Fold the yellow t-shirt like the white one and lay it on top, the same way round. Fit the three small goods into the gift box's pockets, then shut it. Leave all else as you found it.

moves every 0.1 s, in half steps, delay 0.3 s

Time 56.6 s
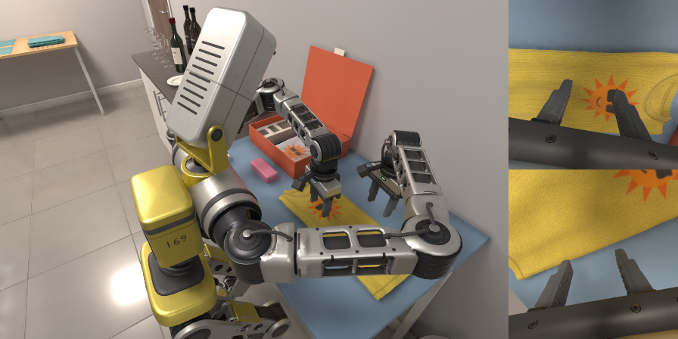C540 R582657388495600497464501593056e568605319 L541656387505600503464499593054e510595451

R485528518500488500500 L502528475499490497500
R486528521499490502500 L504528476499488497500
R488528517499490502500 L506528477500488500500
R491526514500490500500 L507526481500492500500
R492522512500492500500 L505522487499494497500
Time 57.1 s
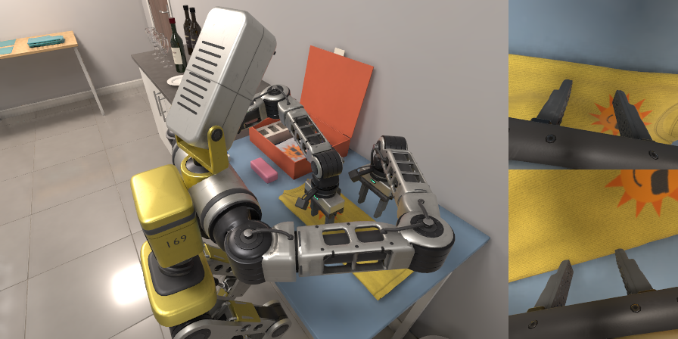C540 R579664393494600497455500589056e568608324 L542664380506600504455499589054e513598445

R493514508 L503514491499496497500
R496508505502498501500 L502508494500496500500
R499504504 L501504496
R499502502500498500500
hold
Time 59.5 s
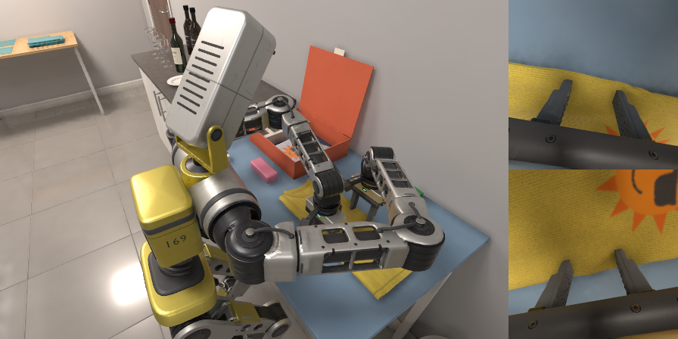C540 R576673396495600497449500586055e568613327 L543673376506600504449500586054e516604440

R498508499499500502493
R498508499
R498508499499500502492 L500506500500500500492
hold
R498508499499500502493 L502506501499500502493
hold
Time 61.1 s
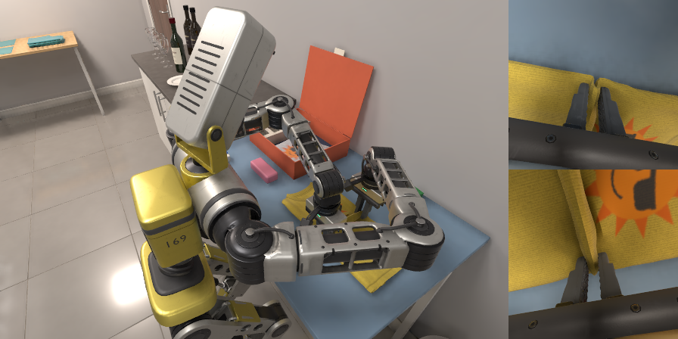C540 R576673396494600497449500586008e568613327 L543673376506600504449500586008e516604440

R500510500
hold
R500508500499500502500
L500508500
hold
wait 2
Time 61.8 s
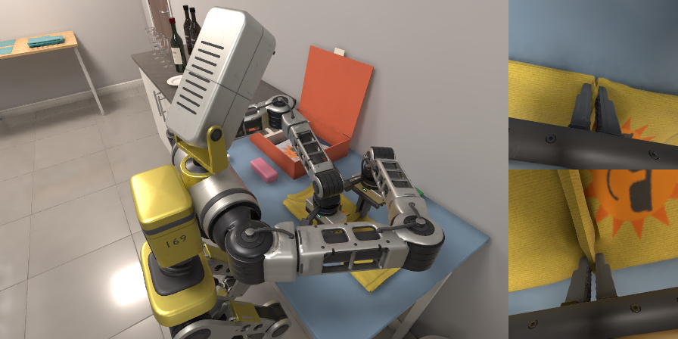C540 R576673396495600497449500586008e568613327 L543673376506600504449500586008e516604440

hold
L500506500
hold
hold
hold
L500508500
hold
hold
hold
hold
hold
L500506500
hold
hold
L500508500
hold
hold
hold
hold
hold
L500506500
hold
hold
L500508500
hold
hold
hold
hold
hold
L500506500
hold
hold
L500508500
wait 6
L500506500
hold
hold
L500508500
hold
hold
L499506502
L499504502499498502500
R500504500 L500502500
R500500500 L500498500
R501494498499500502500 L500492500
R501488498 L500486500
R500484500 L500482500500502500500
R500480500 L500480500
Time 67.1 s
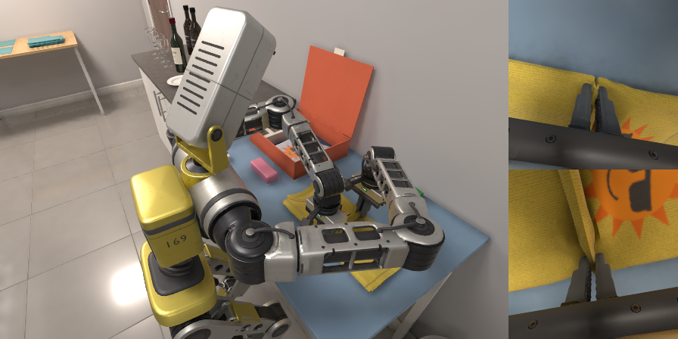C540 R576673396494600497449500586007e568613327 L543673376505600504448500586007e516604441

R500478500 L500478500
R500476500 L500476500
R500474500 L500474500
R500472500 L500472500
R500468500 L502470501
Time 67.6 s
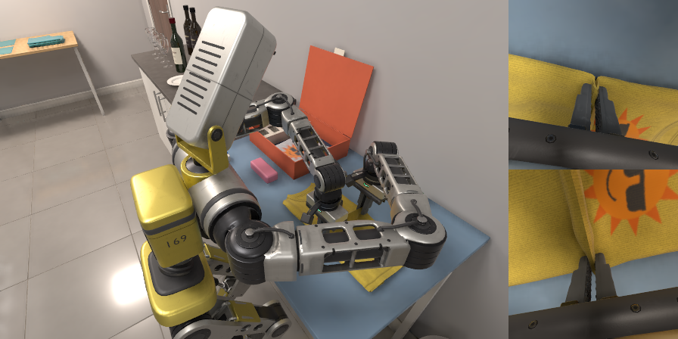C540 R576668396494600497449500586007e568610327 L543668376505600504449500586007e515601441

R500466500 L500466500
R500464500 L500464500
R500460500 L500460500
R500458500 L500458500
R500456500 L500456500
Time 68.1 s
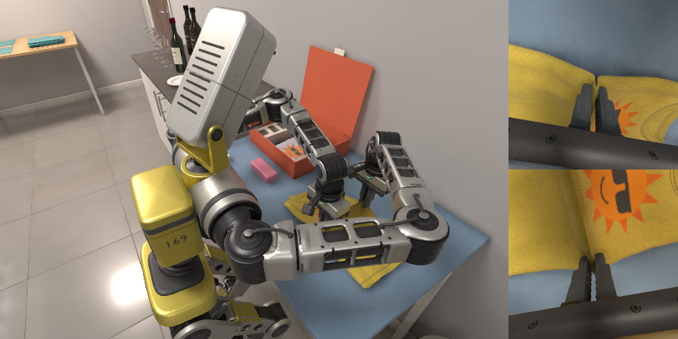C540 R576659396494600497449500586007e568606327 L543659376505600504449500586007e514597441

R500454500 L500454500e492472499
R500452500 L500452500
R499448502 L500448500
R499446502 L500446500
R500444500 L500444500
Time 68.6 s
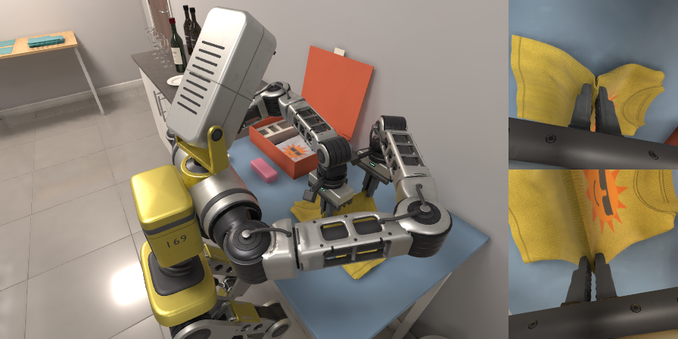C540 R576647396494600497449500586007e567601327 L543647376505600504449500586007e512590441

R500440500e489456507 L500442500
R500438500e485446505 L500438500
R500436500e483446507 L500436500
R500442500e482452509 L500440500
R500446500e480454508 L500448500
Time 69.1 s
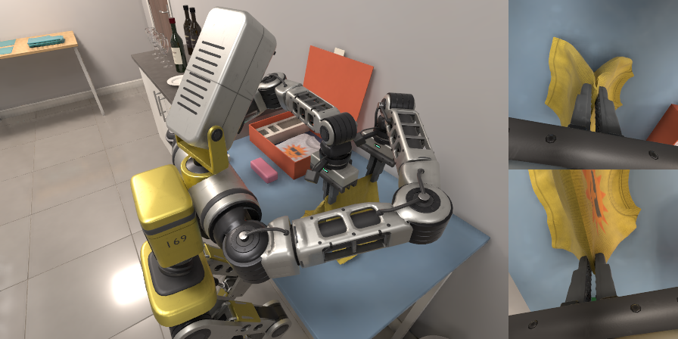C540 R576632396494600497449500586007e565591329 L543632376505600504449500586007e510584440

R500454500e481460506 L500456500
R500464500e487472506 L500464500
R500474500 L500474500e491480495
R500482500 L500482500e489480496
R500492500
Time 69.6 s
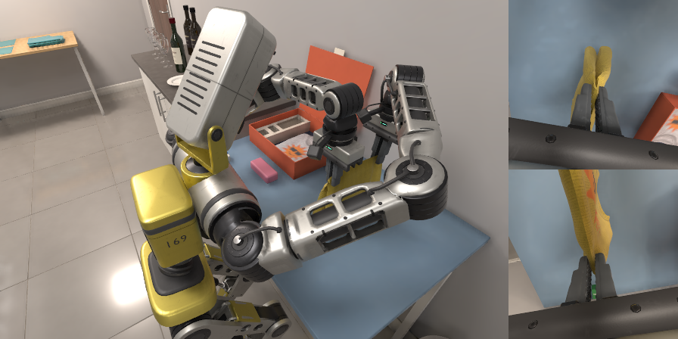C540 R576618396494600497449500586007e560580331 L543617376505600504449500586007e508578437

L500498500
hold
R500500500
hold
hold
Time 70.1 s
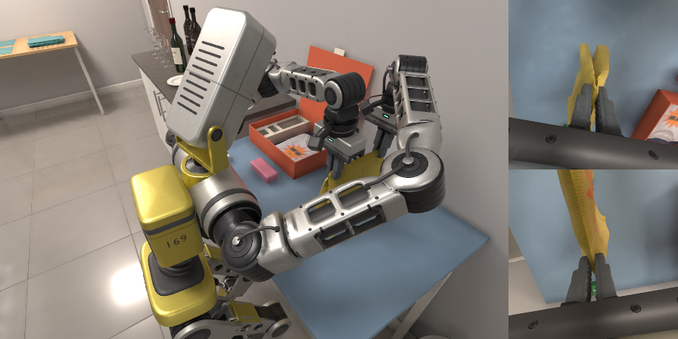C540 R576614396493600496449500586007e559579331 L543614376505600504449500586007e507575436

hold
hold
hold
hold
hold
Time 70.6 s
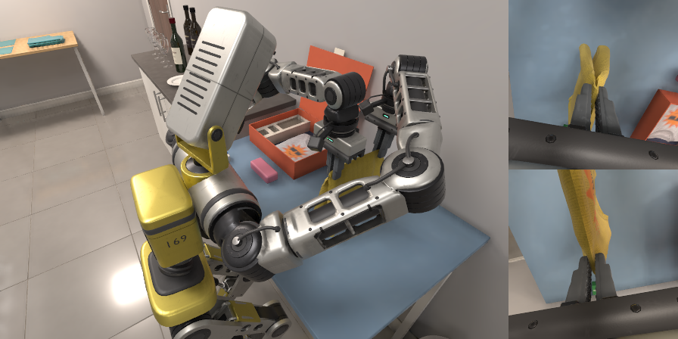C540 R576614396494600496449500586007e559579331 L543614376505600504449500586007e507575436

hold
hold
hold
hold
hold
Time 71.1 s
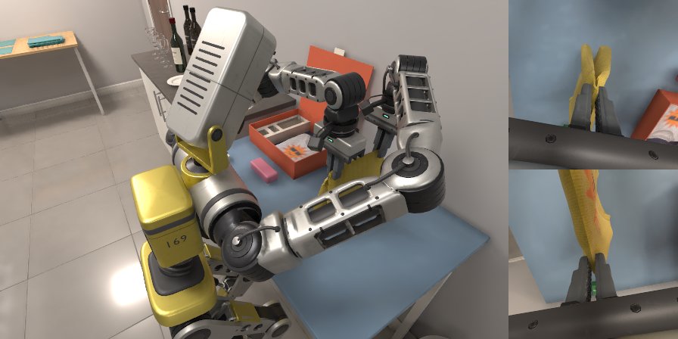C540 R576614396494600496449500586007e559579331 L543614376505600504449500586007e507575436

hold
hold
hold
hold
hold
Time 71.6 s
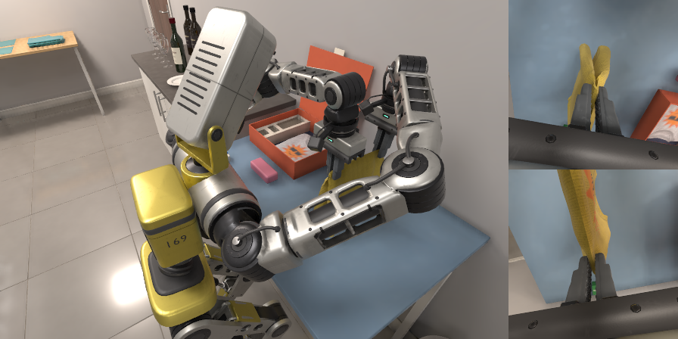C540 R576614396494600496449500586007e559579331 L543614376505600504449500586007e507575436

hold
hold
R502498501500504500500 L499498502500502500500
R503496499501506498500 L498498506501506498500
R504494499503510499500 L497496509502510501500
R505492498504514501500 L495492513504514501500
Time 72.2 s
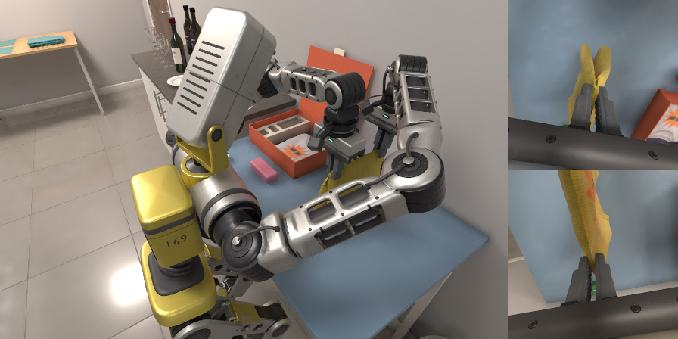C540 R577614396494600496449500586007e559579332 L543614376505600504449500586007e507575436

R506490496505518504500 L495490520504518501500e490486509
R506488494506522502500 L496488522506522502500e483478511
R506486494506524502500 L496486524506524502500e486482510
R506486494506524502500 L495486526506524502500e484482509
R506488496506524502500 L497488527506524502500e481480510
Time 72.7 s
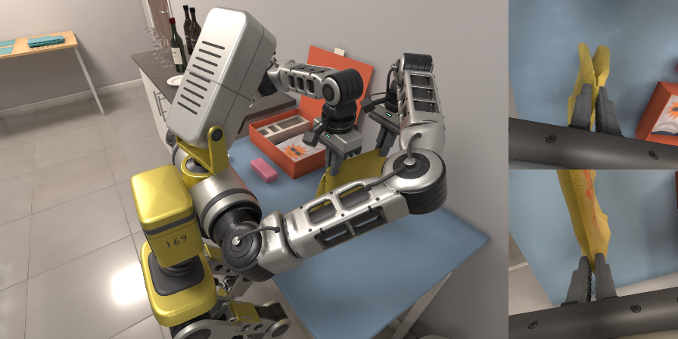C540 R578612395492600500461497592007e559578329 L542612380505600506461497592007e505573439

R506486496506524502500 L497486527508524503500e487484508
R505486493506524502500 L497486527508524503500e492492512
R505488493506524500500 L499488527506524500500e488488511
R502488494506524500500 L500488525506524500500e481482510
R502486494506524500500 L500486525506524500500e484484509
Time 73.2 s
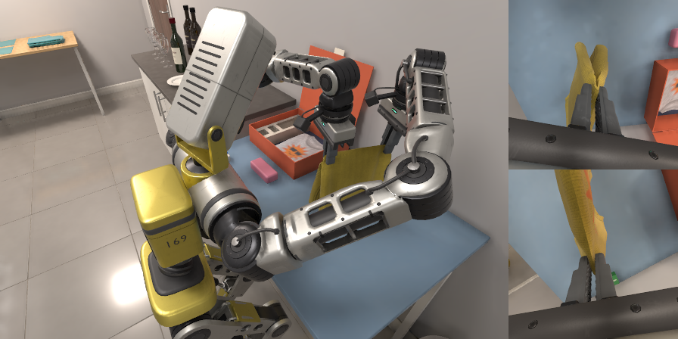C540 R579609394492599508483491598007e559577326 L541609387505599510482491598007e501569442

R502486494506524500500 L501486526508524501500e482484509
R501488492506524500500 L503486529508524501500e480482508
R501486492506524500500 L501486526506524500500e483488511
R498486493506524500500 L501488526506524500500e488494515
R498488495507524498500 L503486527507524498500e485490512
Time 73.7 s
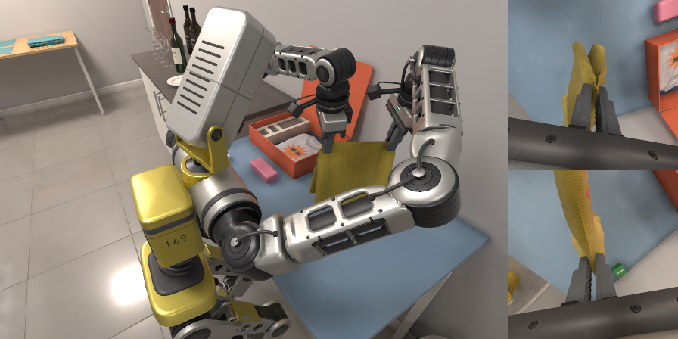C540 R580605392494599515505485599007e558576320 L541605394508599515505484599007e496564444

R498488495507524498500 L506486525507524498500e480484510
R498486493507524498500 L506486525507524498500e481488510
R496486494507524498500 L506486525505524498500
R496486494507524498500 L508488526505524498500
R495486496505524498500 L508488526507524498500
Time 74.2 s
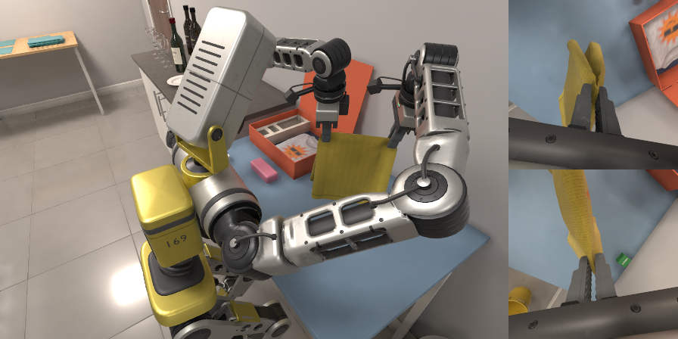C540 R580602390499598522527479594007e557574314 L542602401512597519527479594007e492561448

R493488495505524498500 L508486524507524498500
R493486495505524498500 L508486524506524496500
R493486495505524498500 L510486525506524496500
R492488497506524496500 L508488524506524496500
R492488497506522496500 L509488522505522498500
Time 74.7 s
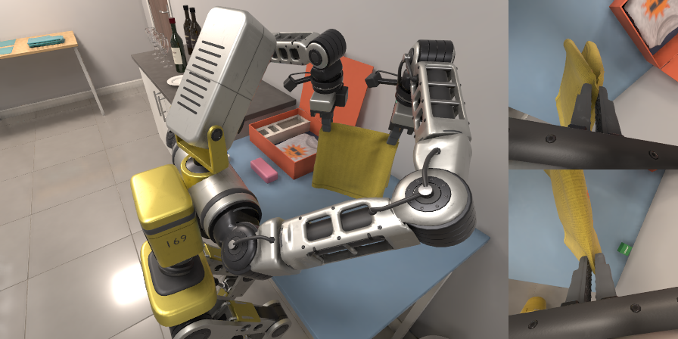C540 R578598389507596527547473584007e555572310 L544598408519596520547473584007e490562452

R492490497505520498500 L509490518505520498500
R494492498503516499500 L510492514503516497500
R494494498501512498500 L507494511503512497500
R496494499501508498500 L504494508503508499500
R498496499503506499500 L502496505501506498500
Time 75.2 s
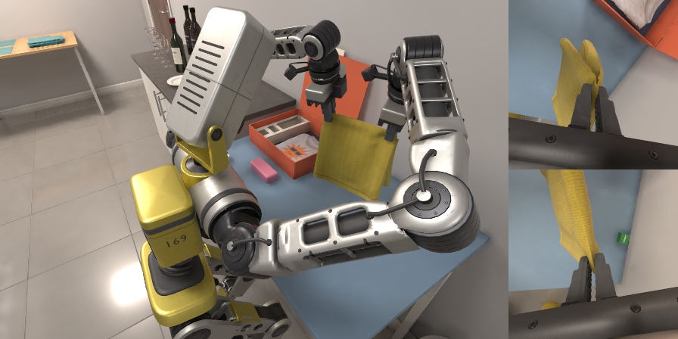C540 R576595388516594529562467571007e553570307 L547595414526594520562468572007e488563457

hold
L499500502500502500500
L500500500
hold
hold
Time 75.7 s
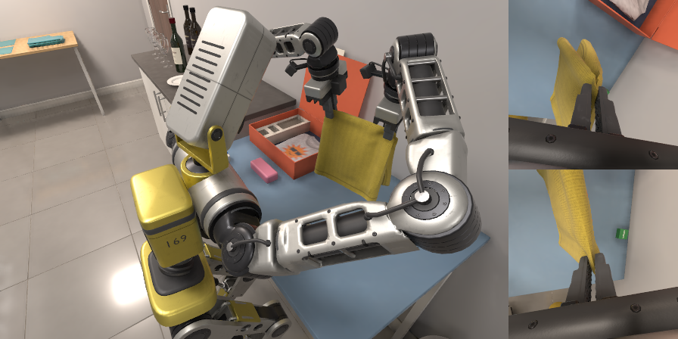C540 R576594388519594529566466567007e552570306 L548594415529594519565466568007e488564458

hold
B500500502
B500500504
B500500507
B500500509
B500500510
B500500512
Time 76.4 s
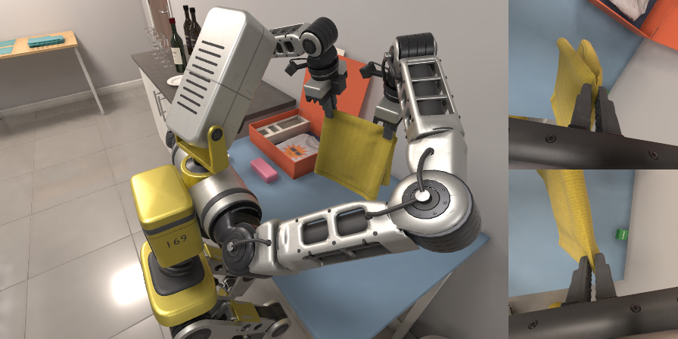C540 R575594389518594529565466568007e553570307 L547594416529594520565466568007e487564458

B500500513
B500500515
B500500516
B500500517
B500500517
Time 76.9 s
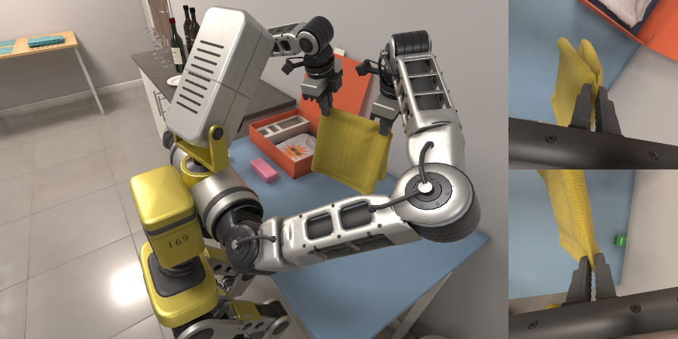C540 R574594394517594530562466571007e555570312 L545594420528594521562466571007e483564460

B500500517
B500500517
B500500516
B500500516
B500500515
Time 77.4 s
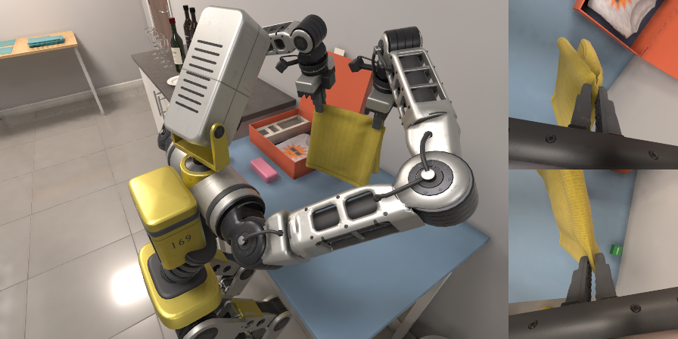C540 R573594402515594531557466575007e559570318 L541594425526594523557466574007e477564461

B500500513
B500500512
B500500510
B500500508
B500500506
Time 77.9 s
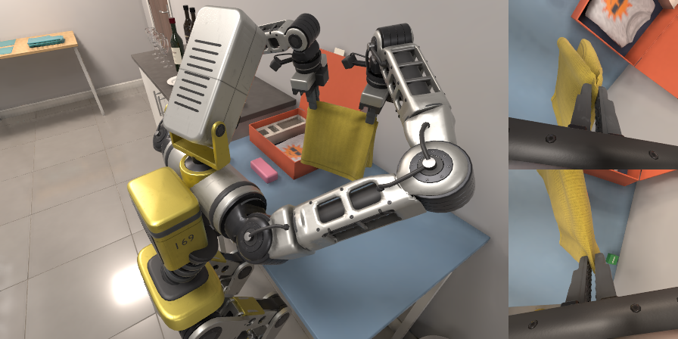C540 R570594408513594532553466578007e561570324 L538594430525594524553466577007e472564462

B500500504
hold
hold
hold
hold
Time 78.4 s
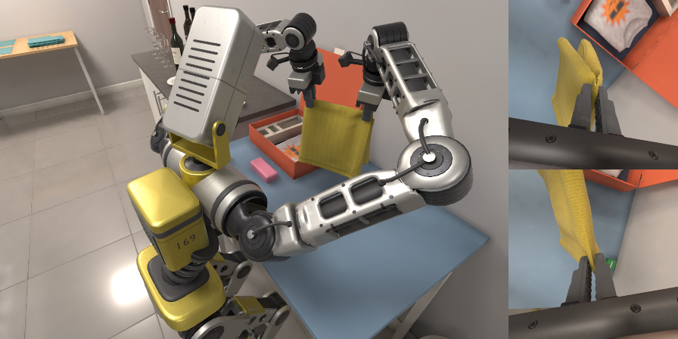C540 R569594411512594532551466579007e562570326 L537594432525594525551466579007e470564462

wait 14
R495500507500502500500 L497500509500502500500
R491500514501506498500 L495500520500504500500
R487500525501508498500 L492500535501506498500
R482500534503510499500 L489500545503510499500
R476500545503512499500 L486500559503514499500
R473500552503516499500 L485500567503516499500
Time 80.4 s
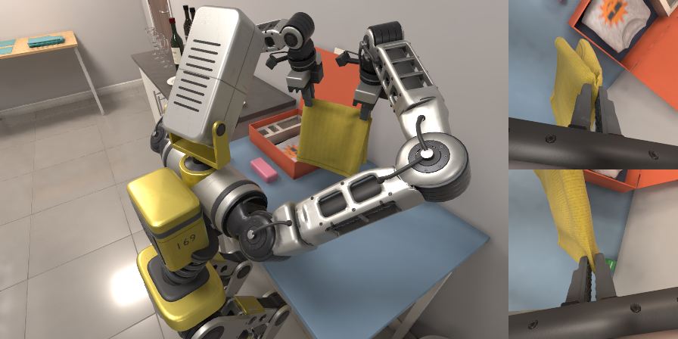C540 R568594413514594532554465577007e561569328 L536594436526594524553465577007e468565465

R472500556503516499500 L485500573503516499500
R472500556503516497500 L487500572503516499500e458518534
R474500555503516497500 L490500571503514497500
R477500553503514497500 L491500569504514495500
R480500552504512495500 L492500565504514495500
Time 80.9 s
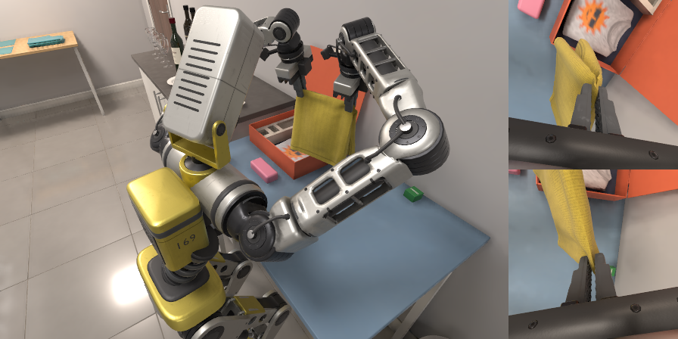C540 R561594427520593532563463568007e557564341 L532594454530593522563463568007e458571476

R482500551504512495500e471486545 L493500563505512498500
R483500549506512496500 L496500560505512498500
R485500548506512496500 L497500558504512495500
R488500547504510495500 L499502557504510495500
R490500545504510495500 L500502553504508495500
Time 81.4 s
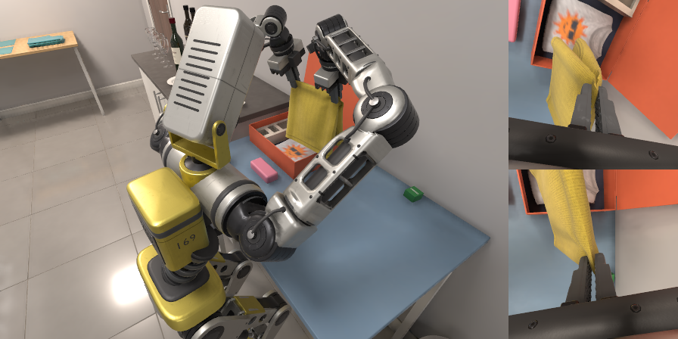C540 R555594441527591532570458559007e550561354 L530594471536591521570459558007e450576482

R494502542504508495500 L500500547504508495500
R494502540504508495500 L500500547504508495500
R494500540505506493500 L503502546505506493500
R499502540505506493500 L505502546505506493500
R501504540506506494500 L507504545506506494500
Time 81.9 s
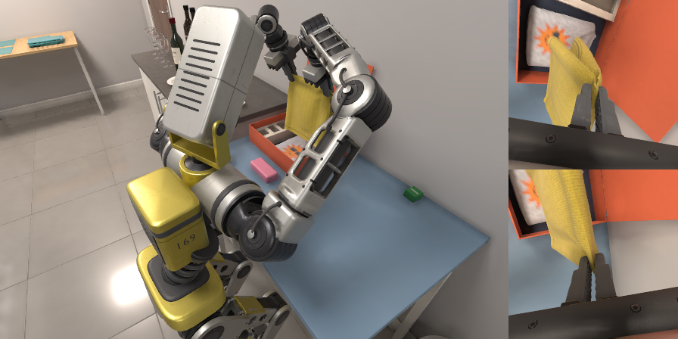C540 R553595453534588532573454551007e544562366 L530595485542588521573454551007e445581486

R504506542506506494500 L511506546507506492500e490508505
R507508541505504491500 L513508543505504491500
R508510537505504491500 L514508539505504491500
R510510531505504491500 L513510534505504493500
R514510526505502491500 L515510529505502493500
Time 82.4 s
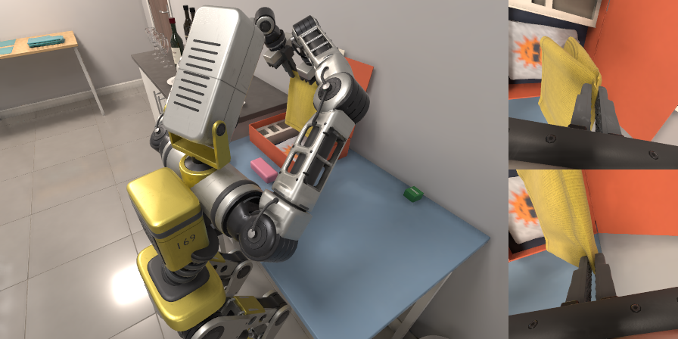C540 R553596464541585534572447545007e538564375 L533596497549584522572446545007e442584488

R515512518505502493500 L517512519505500493500
R516514514504500495500 L517514512505500493500
R517518512504500495500 L517518512505500493500
R518520510505500493500 L517520512504500495500
R516524510505500493500 L516524510502500494500
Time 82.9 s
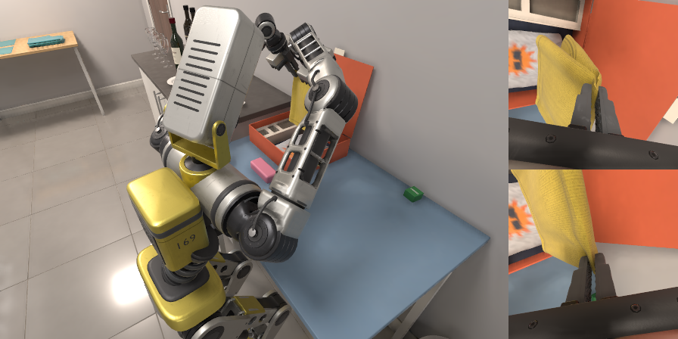C540 R557599471547580536569441541007e536567380 L537599504555580525569440541007e442588489

R516526508504500495500 L516526508502500494500
R516530508501500496500 L516530510504500495500
R516532508501500496500 L516532510504500495500
R512532508503500497500 L513532507
R511528506503500497500 L509528505501500496500
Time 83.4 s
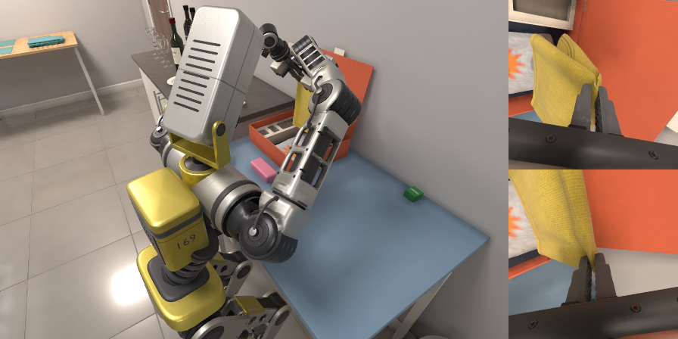C540 R561606473551577539566436539007e538570380 L541606507558577527566436539007e443592490

R509524505501500496500 L509524505
R508520503 L507520505
R504514501 L506514502501502498500e496500501
R502508501 L503510499
L500504500
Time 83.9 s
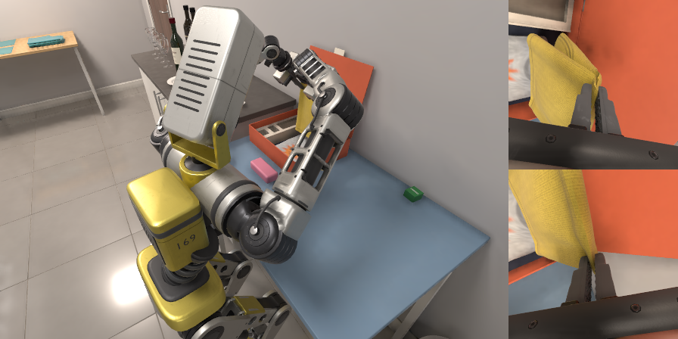C540 R564613475554574540564433539007e540573381 L544613509560575528564434539007e443595491

hold
hold
R500500500
hold
hold
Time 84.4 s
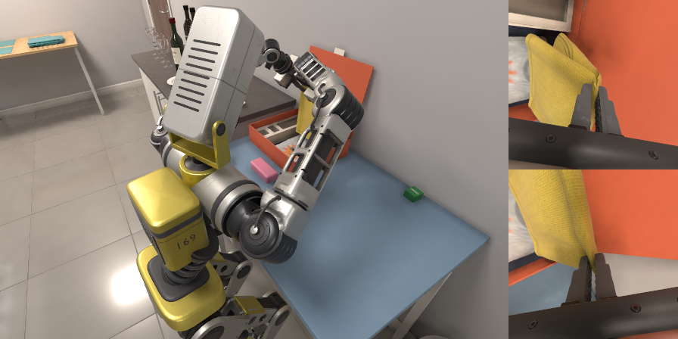C540 R564615475554574540564433538007e540573381 L544615509561574528564433538007e442595491

hold
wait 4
R504500501503500499500 L504500501502498501500
R509500505 L509500505503498499500
R514500507501502498500 L514498507
R518500510501502496500 L518500510501500498500
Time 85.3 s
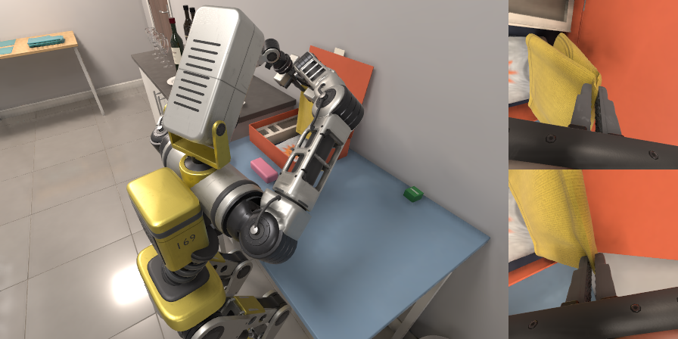C540 R565615475554574540564433538007e540573381 L545615509561574528564433538007e442595491

R521500512503500497500 L521500514503500497500
R523500512503498497500 L523502514503500497500
R523500514501500496500 L523500512501500496500
R523502514501500496500 L521500514501500496500
R519502511 L517500512
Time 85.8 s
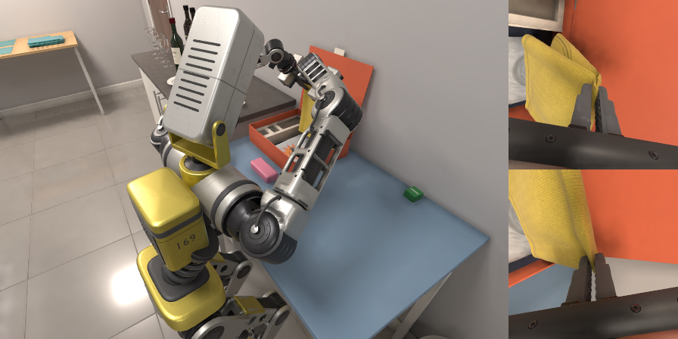C540 R570615478555572542562431537007e540575383 L550615512562573530562431537007e446596491

R516500510503500499500 L516502508503500499500
R510502508 L513502507
R507502505501500498500 L509504505501500498500
R506504502 L503506503
R502510501 L500508500
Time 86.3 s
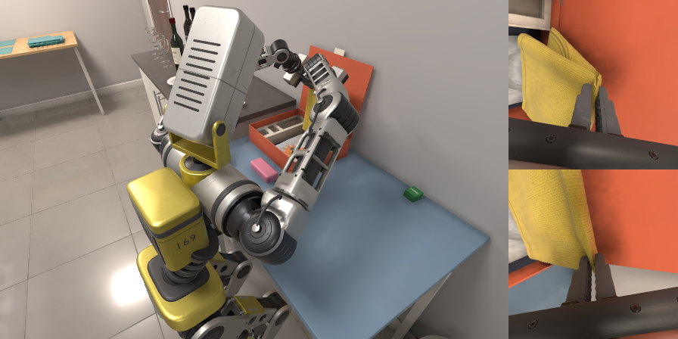C540 R574615481557571542561430536007e540579386 L554615515563571531561430536007e451596490

R500518500 L498514499
R498522499 L498522499
R497522497 L498524499
R495518496 L497520497
R489514494e498490495 L489514494
